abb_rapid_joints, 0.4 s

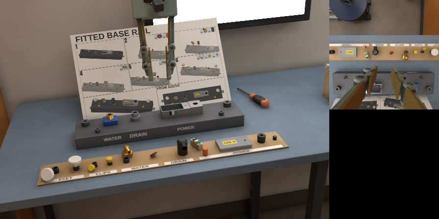R joints 57 34 95 0 51 41, 464 -670 269, 0 0 -100, 99 -14 0, 40. Torso joints 152. Base. Camera 604 395 677, -12 -89 -45, -98 17 -6
MoveAbsJ [57.0,34.5,94.7,-0.1,50.6,40.9], vmax, fine, tool0;
g_MoveTo 39.8;
Set_torso [152.1];
Set_base [0.0,0.0,0.0];

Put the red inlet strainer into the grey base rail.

MoveAbsJ [56.2,38.4,87.6,0.4,61.5,32.0], vmax, fine, tool0;
g_MoveTo 35.3;
Set_base [-0.1,0.0,0.0];
